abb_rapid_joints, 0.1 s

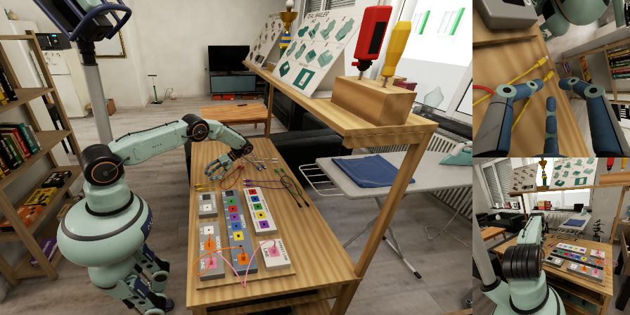R joints -29 73 51 13 105 -105, 372 286 884, -81 -17 -57, -45 79 41, 30, tips 0 -23 147, 20 11 146, -20 11 147. Torso joints 315. Base. Camera 353 -734 1580, 14 85 -50, 99 -16 0
MoveAbsJ [-29.0,72.9,51.2,13.3,105.1,-104.9], vmax, fine, tool0;
g_MoveTo 29.7;
Set_thumb [0.0,-23.1,146.7];
Set_index [19.8,11.0,146.5];
Set_middle [-19.6,11.4,146.7];
Set_torso [315.4];
Set_base [0.0,0.0,0.0];

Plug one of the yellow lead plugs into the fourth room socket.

MoveAbsJ [-29.3,70.1,60.1,14.1,98.9,-105.3], vmax, fine, tool0;
g_MoveTo 29.4;
Set_thumb [0.0,-22.8,145.9];
Set_index [19.3,10.9,145.8];
Set_middle [-19.6,11.3,146.8];
Set_base [0.0,-0.2,0.0];
